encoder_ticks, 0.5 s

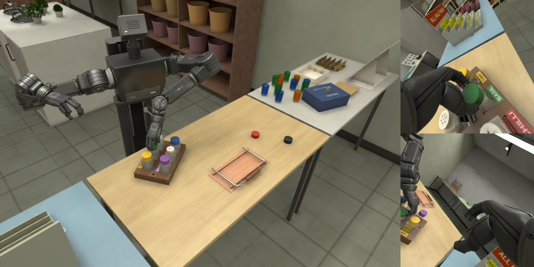R joints 139 104 -102 116 122 -65 -21, 400 -364 353, 38 32 -87, 67 55 50, 55, tips 12 6 104, 20 73 105, 5 73 105, -8 34 55, -18 33 50. L joints 113 14 -119 117 61 -42 74, 425 -76 107, 0 1 -100, -69 72 1, 38, tips 13 -14 104, 20 -65 105, 5 -63 105, -8 -34 48, -18 -34 43. Torso joints 655. Base. Camera 1409 -392 970, -68 40 -61, 49 87 2
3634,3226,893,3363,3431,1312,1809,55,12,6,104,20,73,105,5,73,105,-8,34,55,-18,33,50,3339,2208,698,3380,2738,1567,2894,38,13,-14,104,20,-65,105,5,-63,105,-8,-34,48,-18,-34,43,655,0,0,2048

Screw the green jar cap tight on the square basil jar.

3633,3227,892,3364,3430,1313,1808,54,12,6,104,20,73,105,5,74,105,-8,34,54,-18,33,50,3209,2276,800,3222,3311,1625,1801,22,14,-40,98,18,-51,102,5,-51,101,-8,-36,47,-18,-35,43,656,0,0,2048
